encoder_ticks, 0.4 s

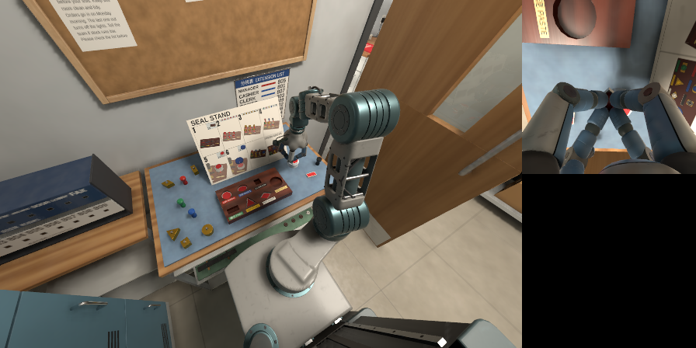R joints 75 -62 12 111 0 56 27, 447 -240 100, 1 -1 -100, 76 -65 1, 10, tips 0 -15 155, 15 0 155, 0 14 155, -14 0 155. Torso joints 529. Base. Head -26 52. Camera 7 130 693, 55 -27 -79, -44 -90 0
2897,1346,2187,3312,2052,2688,2361,10,0,-15,155,15,0,155,0,14,155,-14,0,155,529,0,0,2048,1752,2642

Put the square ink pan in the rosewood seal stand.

2833,1243,2123,3398,2050,2674,2318,0,0,-8,151,2,0,148,0,2,148,-1,0,148,529,0,0,2048,1753,2642
